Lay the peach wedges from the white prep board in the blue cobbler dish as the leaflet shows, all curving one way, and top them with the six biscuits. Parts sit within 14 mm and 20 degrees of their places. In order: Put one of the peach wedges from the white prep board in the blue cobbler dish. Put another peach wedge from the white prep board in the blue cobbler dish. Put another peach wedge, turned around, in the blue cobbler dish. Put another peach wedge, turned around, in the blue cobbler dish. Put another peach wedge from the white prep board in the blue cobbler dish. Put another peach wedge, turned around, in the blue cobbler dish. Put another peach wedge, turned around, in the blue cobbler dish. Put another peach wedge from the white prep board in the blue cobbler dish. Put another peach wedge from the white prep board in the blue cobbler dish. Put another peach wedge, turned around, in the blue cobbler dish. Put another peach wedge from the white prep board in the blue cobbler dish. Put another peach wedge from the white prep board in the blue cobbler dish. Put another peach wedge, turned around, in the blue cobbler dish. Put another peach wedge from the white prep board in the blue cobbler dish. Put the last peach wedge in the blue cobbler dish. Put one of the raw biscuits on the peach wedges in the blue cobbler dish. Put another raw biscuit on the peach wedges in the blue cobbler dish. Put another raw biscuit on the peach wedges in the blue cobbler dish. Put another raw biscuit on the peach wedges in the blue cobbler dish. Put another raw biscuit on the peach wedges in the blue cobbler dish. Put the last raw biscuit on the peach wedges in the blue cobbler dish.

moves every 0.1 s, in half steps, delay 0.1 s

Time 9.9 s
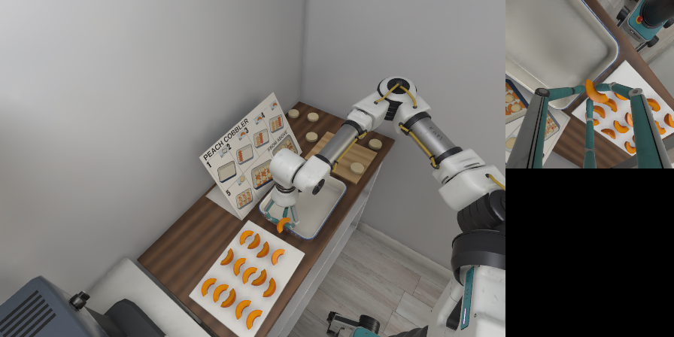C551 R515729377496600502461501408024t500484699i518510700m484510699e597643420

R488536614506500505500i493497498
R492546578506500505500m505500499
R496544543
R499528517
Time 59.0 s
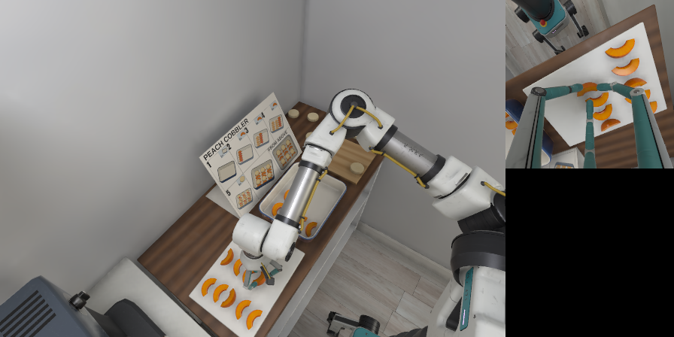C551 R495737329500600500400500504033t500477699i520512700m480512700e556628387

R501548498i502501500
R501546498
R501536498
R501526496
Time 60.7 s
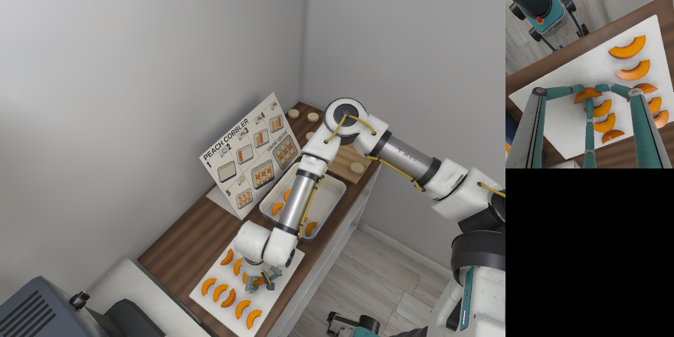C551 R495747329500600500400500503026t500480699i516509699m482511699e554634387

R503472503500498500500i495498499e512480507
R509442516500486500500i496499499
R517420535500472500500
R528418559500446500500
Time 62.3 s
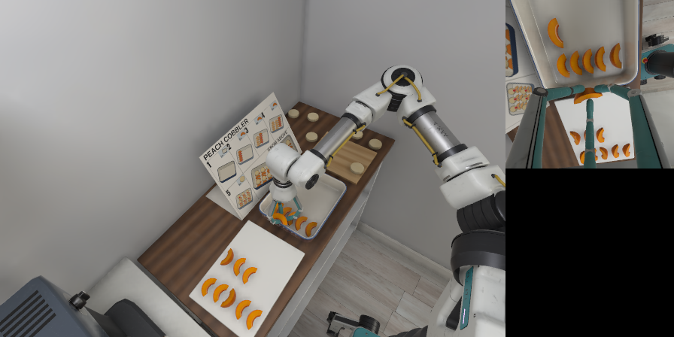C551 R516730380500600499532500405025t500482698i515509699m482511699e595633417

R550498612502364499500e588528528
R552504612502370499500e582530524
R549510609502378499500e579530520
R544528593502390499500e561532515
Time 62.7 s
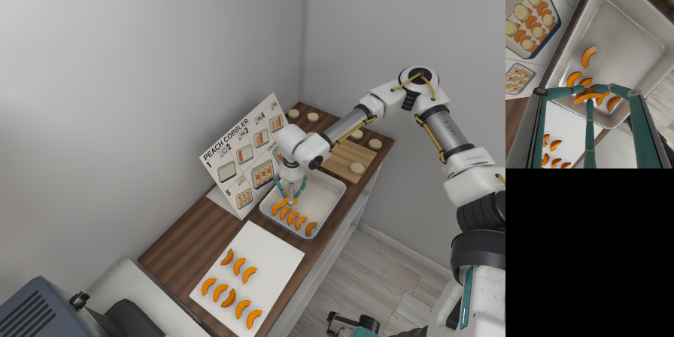C551 R523730396500600500583500444025t500482698i515509699m482511699e609637422

R535542575500406500500e545534512
R523546550500430500500t500502500i496500499e529528508
R512540528502452501500e514520504
R507524510502472501500
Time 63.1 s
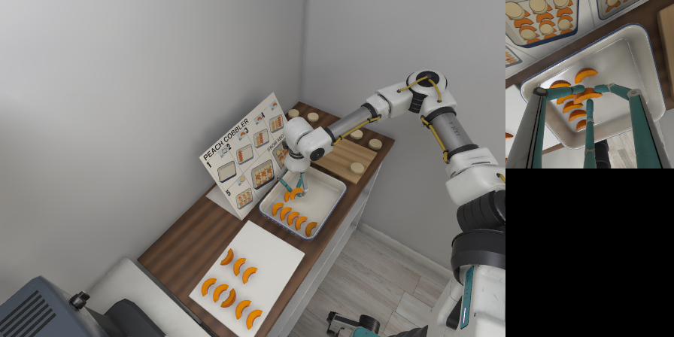C551 R529737410500600499600500498025t500482699i514509699m482511699e617642424

hold
R501502498
hold
hold
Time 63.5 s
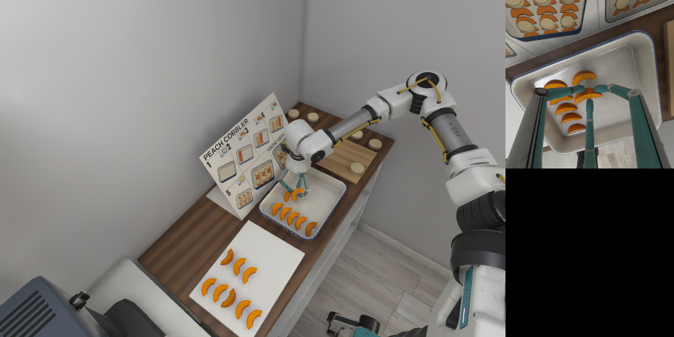C551 R530739411500600500600500507025t500482699i514509699m482511699e618643424

hold
R501514496500494500500
R501530496500488500500
R501542496500486500500
R501540496500488500500
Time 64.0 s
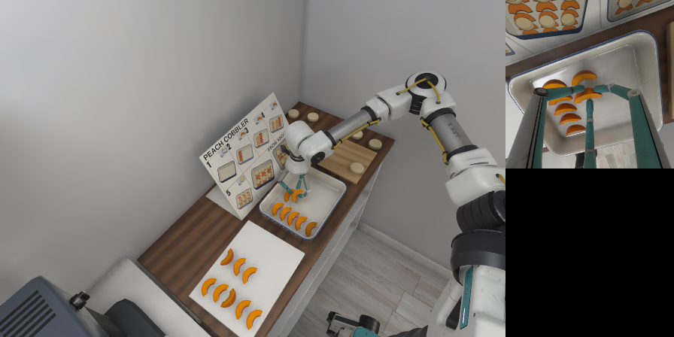C551 R530740411500600500600500508025t500482699i514509699m482511699e618644424

R503532495500492500500
R501520496
R501512496
R501504496500498500500
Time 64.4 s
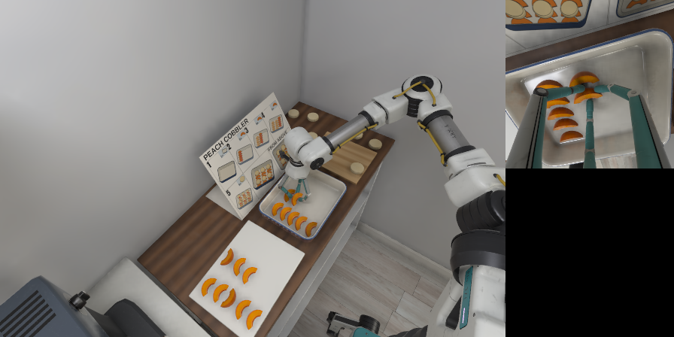C551 R530747411500600500599500514025t500482699i514509699m482511699e617647424

R501500498
hold
hold
Rt500501500i498500500m505498499
Ri499500500m502499500
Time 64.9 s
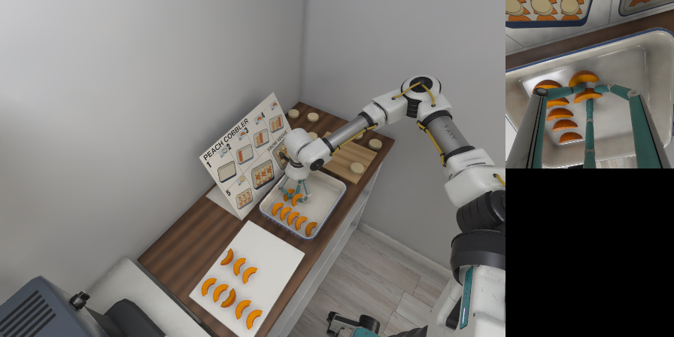C551 R530748411500600500599500515025t500482699i514509699m482511699e616647424

Rt500499500i501500500m499500500
Rt500499500i501501500m499501500
Rt500498500i502501500m498501500
hold
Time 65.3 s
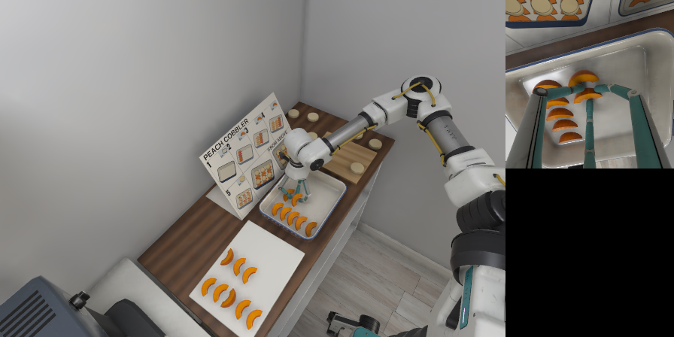C551 R530748411500600500599500515027t500480699i515509699m481511699e616647424

R501496496i501501500
R501480496
R497460490
R483426470500502500500t500499500i502501500e490468495
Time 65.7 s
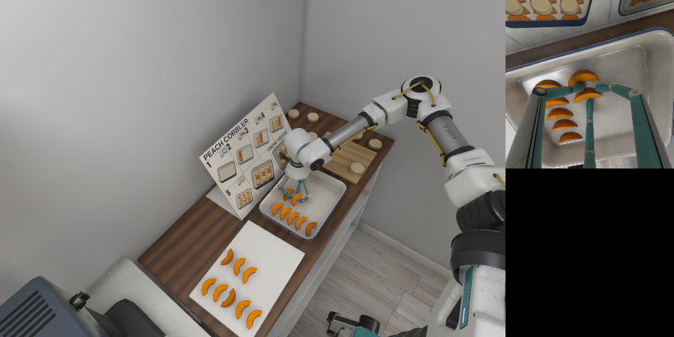C551 R530747411500600500599500515030t500479699i516510699m480512699e617647424

R467404443500504500500i503501500m501500500
R446406410500506500500t500499500
R432428382500506500500t500499500e416458477
R423456366500508500500e393468469
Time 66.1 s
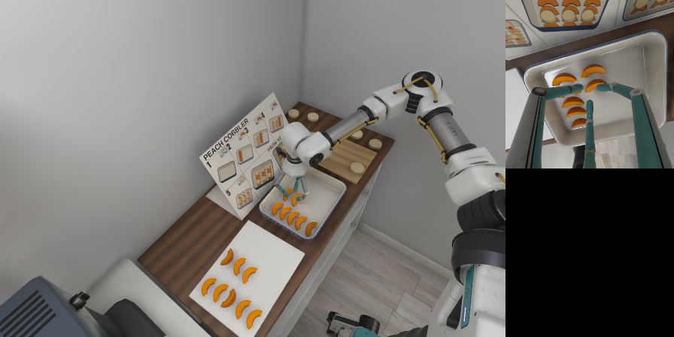C551 R526735404500600500599500514032t500478699i519511699m480512699e613641423

R416476358499508498500e380472460
R415488354500510500500e373480452
R415494352500510500500e373488446
R415498352500510500500e377488438
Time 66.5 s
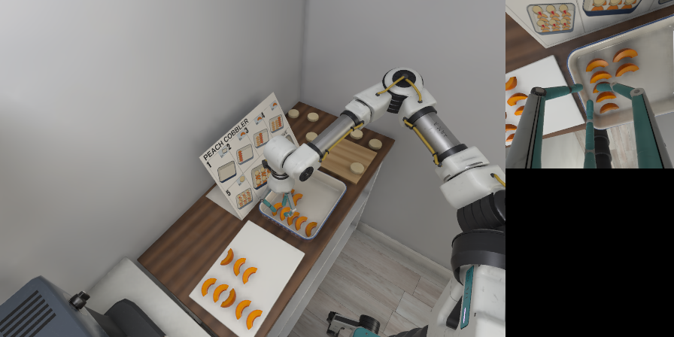C551 R513730383500600500600500509032t500477699i519511699m480512699e595636417

R415498352500510500500e377496430
R415498352498510501500e381498423
R418502355498510501500e385500415
R423514366499508502500
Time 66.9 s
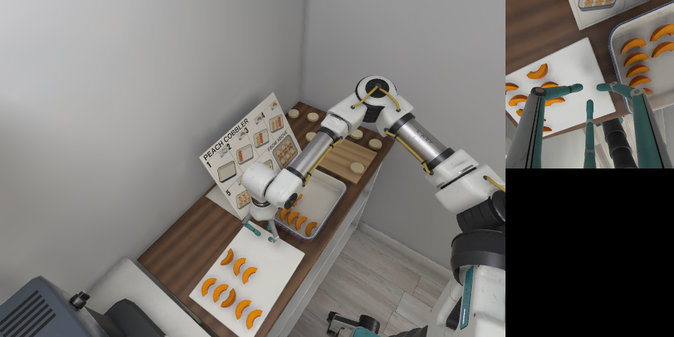C551 R499730360501600500600499504032t500477699i519511699m480512699e574634406

R434528382501508502500
R454536416
R472538448
R488526474
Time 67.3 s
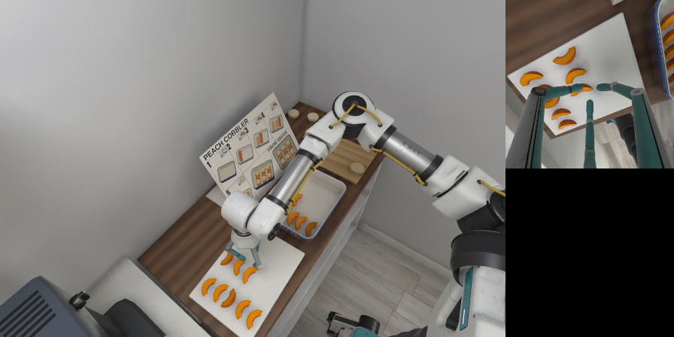C551 R488733341501600500600499499032t500477699i519511699m480512699e559636393

hold
hold
hold
hold
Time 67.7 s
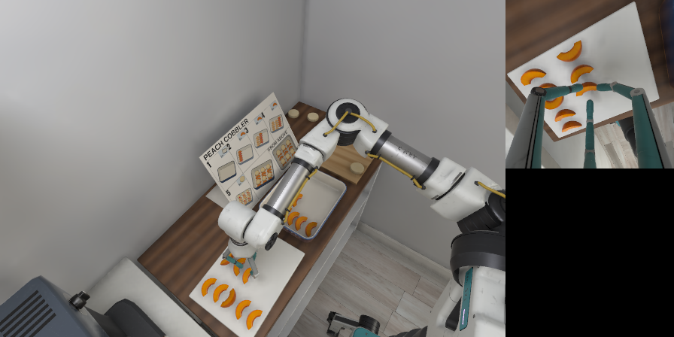C551 R486737338500600500600500499032t500477699i519511699m480512699e556638391

R501518498t500497500i503501500m498501500
R501536498
R501548498e491526497
R499546498m499500500
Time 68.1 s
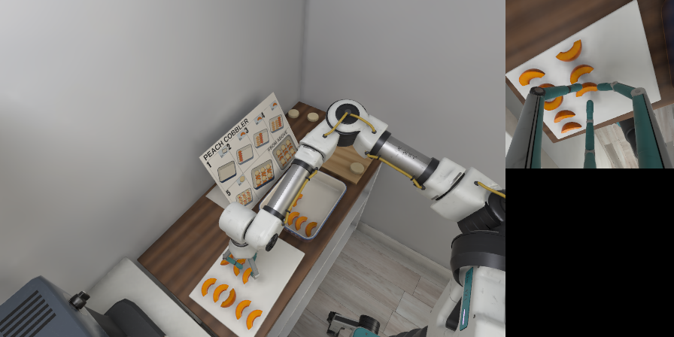C551 R486739338500600500600500499036t500475699i521512699m479512699e556640391

R501536498
R501522498
R501512498
hold
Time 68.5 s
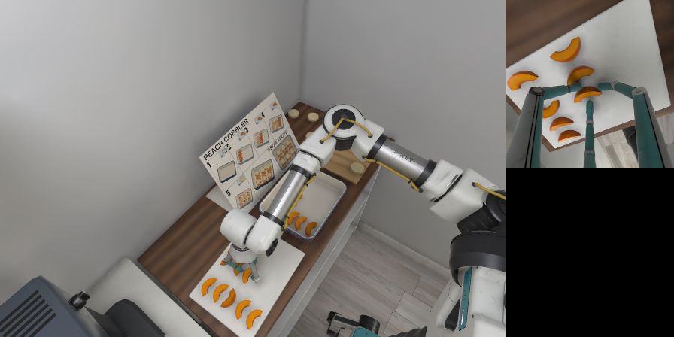C551 R486746338500600500600500499038t500474699i522512699m478513699e555643391

hold
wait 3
Rt500504500i497498500m504498500
hold
Rt500504500i497498500
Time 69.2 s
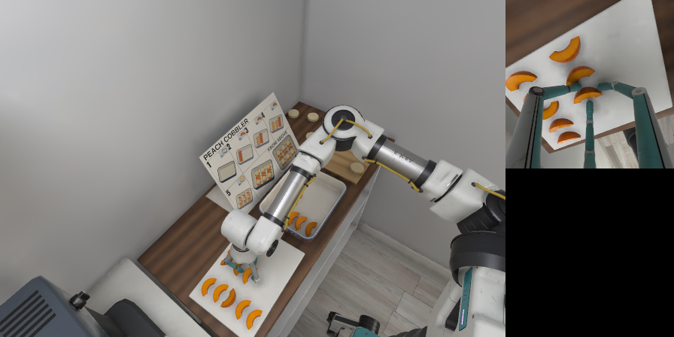C551 R486746338500600500600500499037t500475699i522512699m479512699e555643391

Rt500504500i497498500m504498500
Rt500505500i497498500m499500500
Rt500499500i497498500
Ri496498500
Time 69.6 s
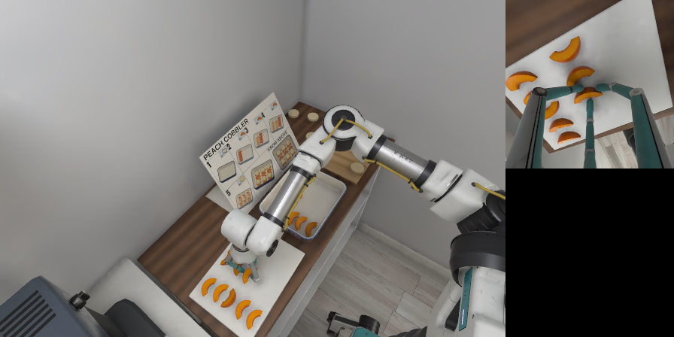C551 R486746338500600500600500499028t500479700i517510699m482511699e555643391

Rt500498500
Ri500501500
Rt500505499i496498499m505497499
R501490498m506497499
R502474499i495498499
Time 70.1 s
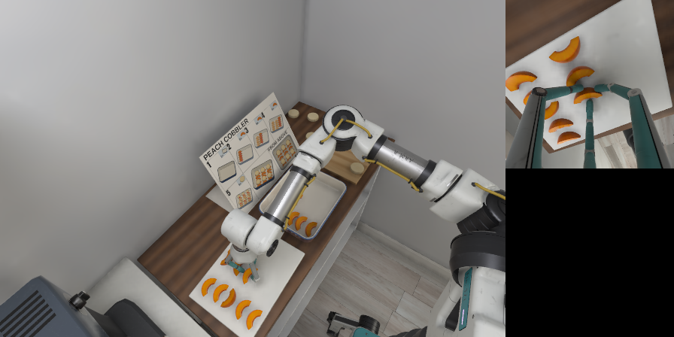C551 R486746338500600500600500499027t500480699i515508699m481511699e555643391

R513446515
R532416538e549454540
R556408569500498500500e576444561
R578422596m505497498e603454580
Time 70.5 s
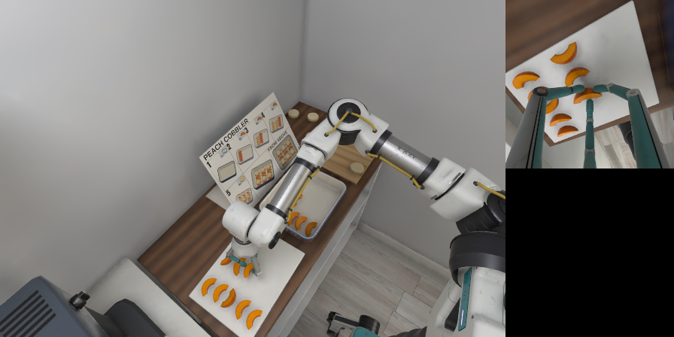C551 R489738342500600500600500499024t500481699i514507699m481511699e558640394

R592448615499496498500e615474587
R600472625499496498500i497500499e629490589
R601486631499496498500e633498582
R603494630499496498500
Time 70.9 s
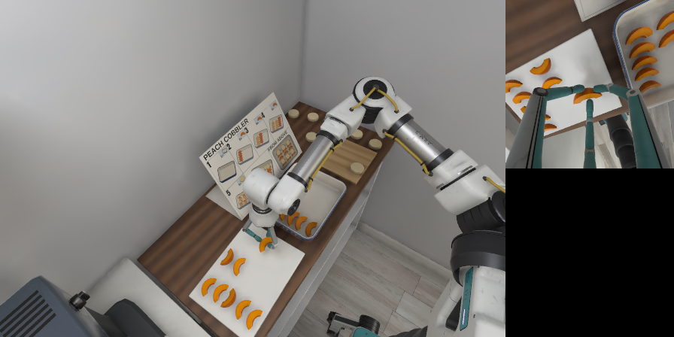C551 R503730360500600500600500501024t500481699i513507699m481511699e575634407

R605498630500496500500
R605498630502496499500m505496498e642522558
R605498630502496499500e646522549
R605500630501496498500e645524539
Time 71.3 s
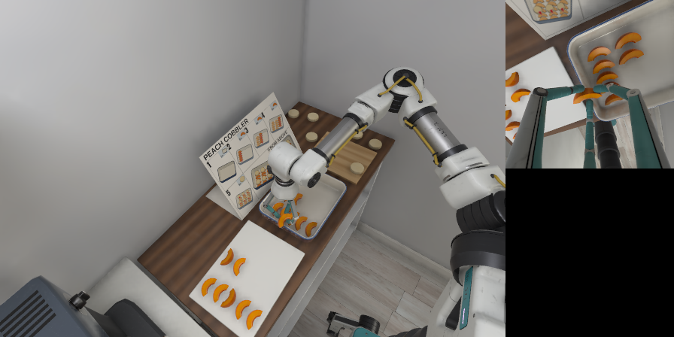C551 R519730381499600499600501503024t500481699i513507699m481511699e598636418

R596512622499496498500e634532529
R586534608501496498500e613538521
R566546581502496499500
R542550550
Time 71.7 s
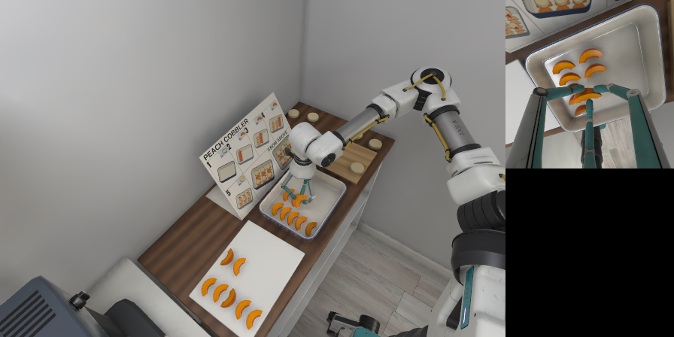C551 R534733401500600499600500505024t500481699i513507699m481510699e619640424

R521538523
R509522508
hold
hold
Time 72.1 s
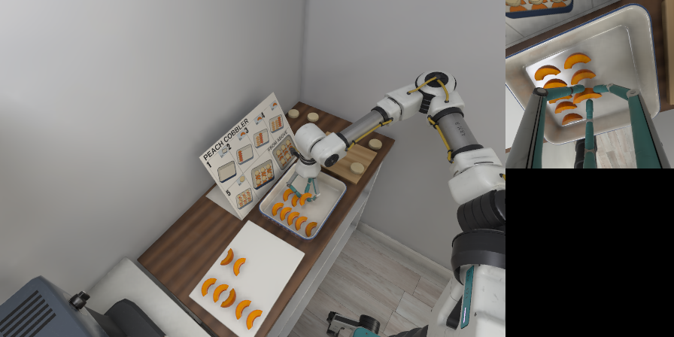C551 R537739406500600500600500506024t500481699i513507699m481510699e625644425

hold
hold
R501516498500492500500
R501532498500486500500
R499542498500482500500
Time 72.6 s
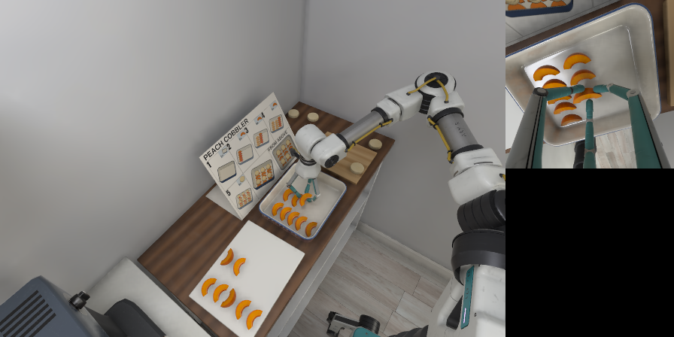C551 R538740406500600500600500507024t500481699i513507699m481510699e625644425

R499540496500484500500
R499532496
R501522496
hold
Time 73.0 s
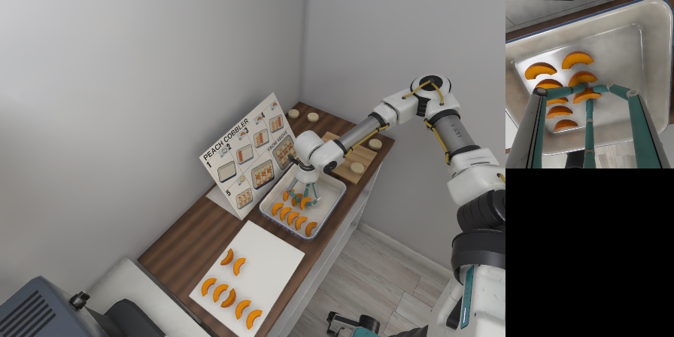C551 R537747406500600500599500516024t500481699i513507699m481510699e623647425

hold
hold
hold
Ri499500500m504498499
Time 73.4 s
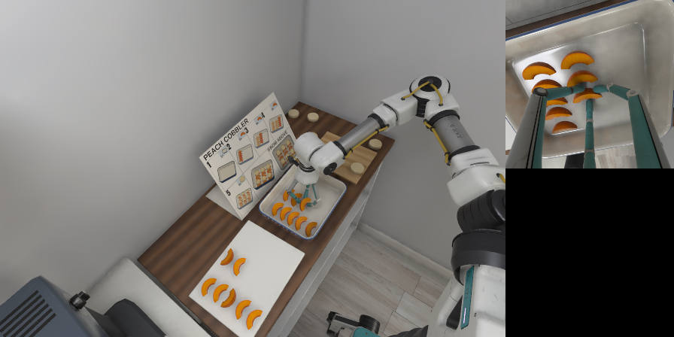C551 R537748406500600500599500516024t500481699i513507699m481510699e623647425

Rt500501500m501499500
Rt500499500i501500500m499500500
Rt500498500i501501500m499501500
Rt500498500i502501500m498501500
hold
R499496498
R499480496
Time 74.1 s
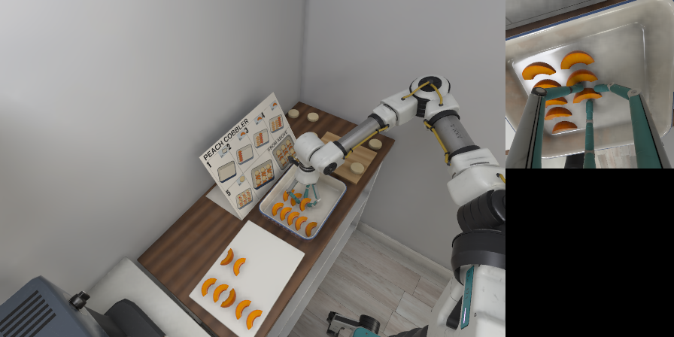C551 R538748406500600500599500516029t500479699i515508699m479511699e623647425

R493460492e501480498
R476426474i503502500
R454404451500498500500t500499500i504503500m501500500
R427406423
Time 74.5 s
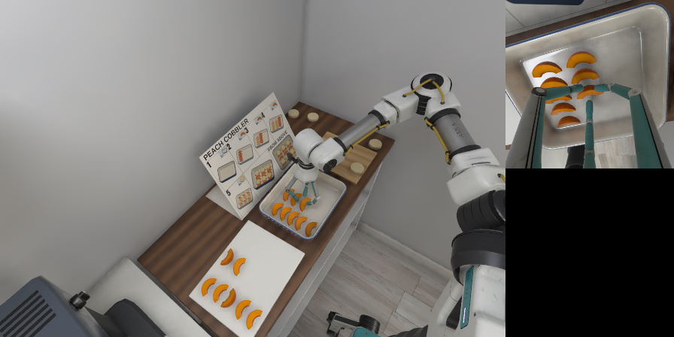C551 R536743405500600500599500516029t500479699i516508699m479511699e622645425

R407428402499496498500i502502501e391452476
R392456388499496498500e367460466
R383476380500496500500m500500501e356472457
R382490376500494500500t500499500e353482447
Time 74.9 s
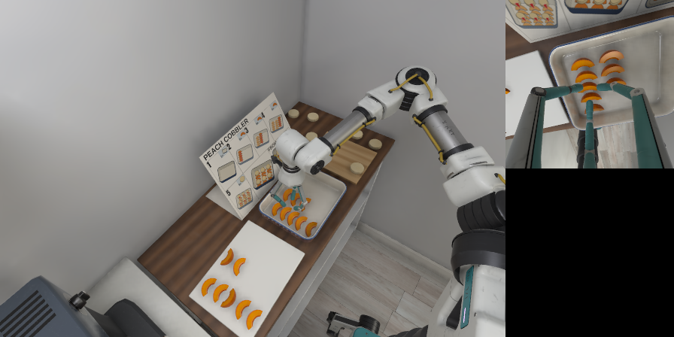C551 R521731390500600500598500518033t500478699i520512700m480511699e607637421

R382494374e357492440
R382496376501494502500e361494431
R382498376e365504423
R382498376501494502500e373506417
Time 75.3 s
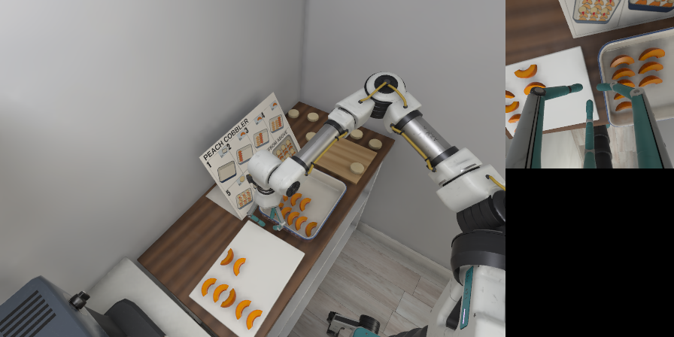C551 R504730373501600500598499520033t500477699i520512700m480511700e583634412

R385502378e377514409
R393514386499496502500e387520408
R406528401499496502500
R435536428
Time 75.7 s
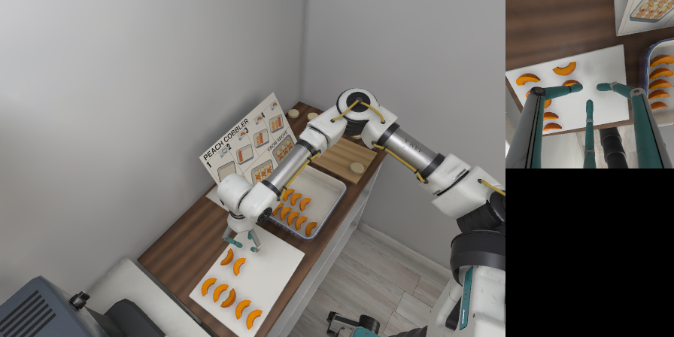C551 R484731352501600500597499523033t500477699i520512700m480511700e563636397

R460536456
R483526478
hold
hold
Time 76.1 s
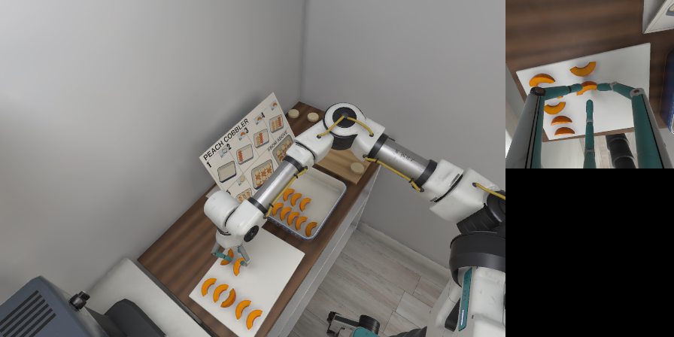C551 R477737345500600500597500524033t500477699i520512700m480511700e554640390

hold
R501500498
hold
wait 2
R501516498t500498501i502501500m498501500
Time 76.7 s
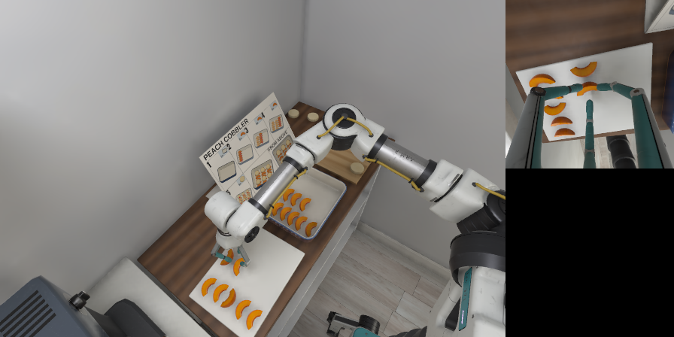C551 R477737345500600499597500524033t500477699i520512700m480511700e554641390

R501534498
R501546498t500498500
R499544498502500499500e489524493
R501534498e492518494
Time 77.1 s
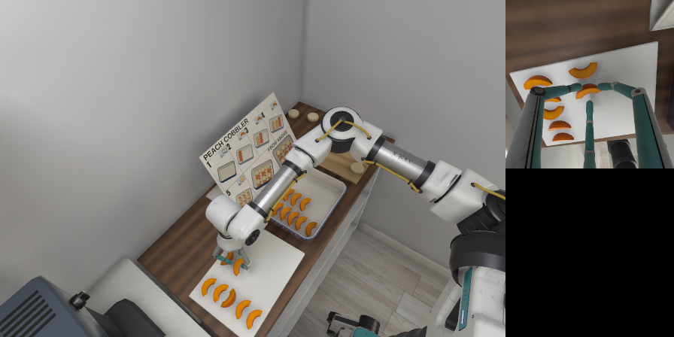C551 R477741345500600499597500524037t500475700i521513700m478512700e554643390

R501524498e494512495
hold
hold
hold
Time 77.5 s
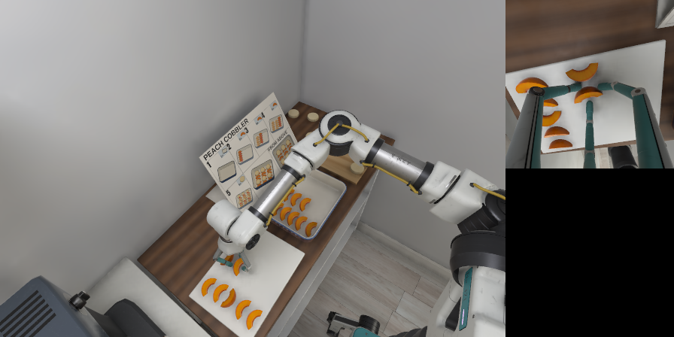C551 R477746345500600500597500524038t500475699i522513700m478513700e553645389

Rt500502500i497498500m503499500
Rt500504500i496497500m505497500
Rt500504500i496497500
Rt500504500i496497500m505497500
Rt500500501i495498500m501500500
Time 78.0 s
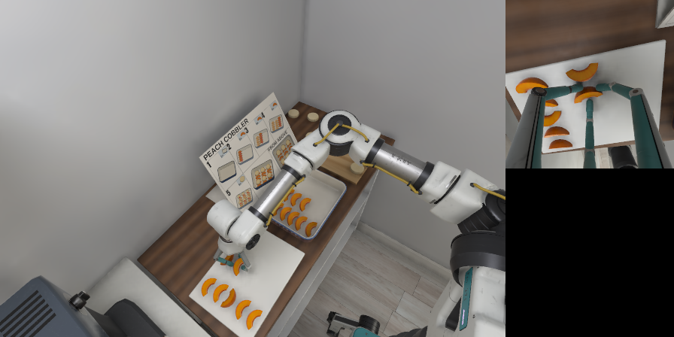C551 R477746345500600500597500524030t500478699i518510700m482511700e553645389

Rt500501500i499500500m501499500
Rt500505499i494497498m506496498
Rt500505498m507496498
R501498498t500505499i493496498m507496498
R503482497i494498498
R509462503t500504499
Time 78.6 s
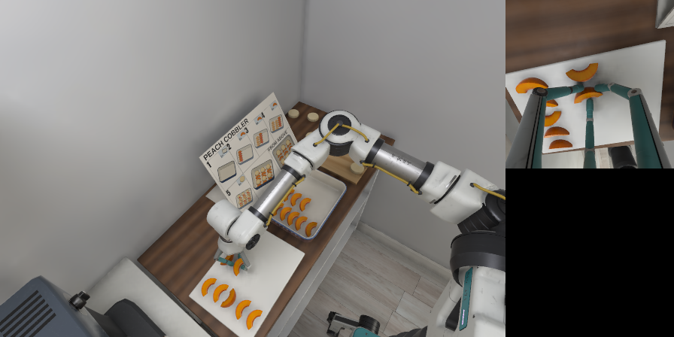C551 R477746345500600500597500524026t500480699i516508699m483510699e553645389

R530428523t500503499i496499499
R557406544500502500500i497500499e561442553
R589414569500506500500e592442577
R612434588499508498500e612452588
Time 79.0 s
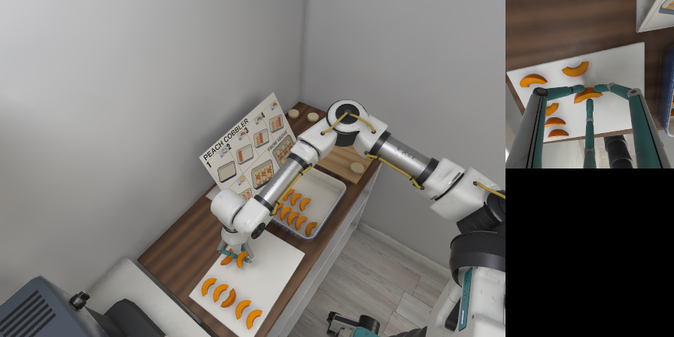C551 R480738348500600500597500524024t500481699i515508699m482510700e557640393

R625462599499510498500i496500500m507495498e628474595
R631480603499510498500e635488591
R633492605499510498500e642500585
R635496604499510498500e647502575
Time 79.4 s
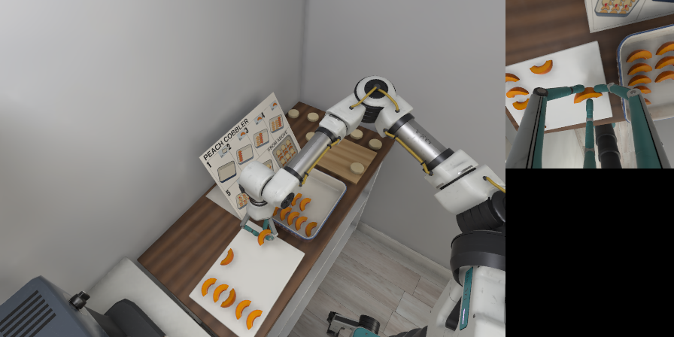C551 R501730365500600500598500518024t500481699i515508699m482510700e576634407

R635498604501512498500
R635498604501512498500
R635498604501510498500
R633504603499510498500e663536537
